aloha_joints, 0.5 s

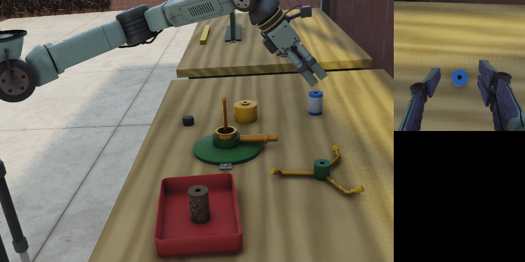R joints -13 101 80 71 105 73 -37, 920 -295 110, 55 -24 -80, -39 -92 0, 59. Torso joints 546. Base. Camera 339 -1166 431, 28 87 -41, 94 -34 -8
[-0.230, 1.763, 1.392, 1.236, 1.825, 1.277, -0.648, 0.49, 0.546, 0.000, 0.000, 0.000]

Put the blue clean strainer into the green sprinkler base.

[-0.225, 1.702, 1.410, 1.248, 1.882, 1.245, -0.664, 0.41, 0.549, 0.000, 0.000, 0.000]
